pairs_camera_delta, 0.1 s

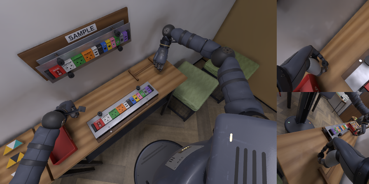R 148 -156 843, 2 48 88, -37 82 -44, 11, tips 15 28 124, 15 64 126, 6 43 74, -10 41 66, -22 39 59. L -341 113 702, 2 48 88, 39 80 -45, 9, tips 15 -28 124, 15 -61 125, 7 -44 71, -10 -40 63, -21 -39 57. Base. Camera 711, -2 -48 -88

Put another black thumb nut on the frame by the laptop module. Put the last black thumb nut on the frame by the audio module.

R: position x=-5 y=-9 z=-37 rotation rx=+0.0 ry=-0.1 rz=-0.2 grip=-11 thumb thumb_x=+1 thumb_y=+12 thumb_z=-4 index index_x=+2 index_y=-12 index_z=-5 middle middle_x=+0 middle_y=+0 middle_z=-2 ring ring_x=+0 ring_y=+0 ring_z=-2 little little_x=+1 little_y=+1 little_z=-3 | L: position x=+12 y=-15 z=-37 rotation rx=+0.0 ry=+1.1 rz=+2.0 grip=-9 thumb thumb_x=+1 thumb_y=-13 thumb_z=-4 index index_x=+2 index_y=+12 index_z=-4 middle middle_x=+0 middle_y=+0 middle_z=-3 ring ring_x=+0 ring_y=+0 ring_z=-2 little little_x=+1 little_y=-1 little_z=-2 | base forward=+0 left=+0 turn_left=+0.0
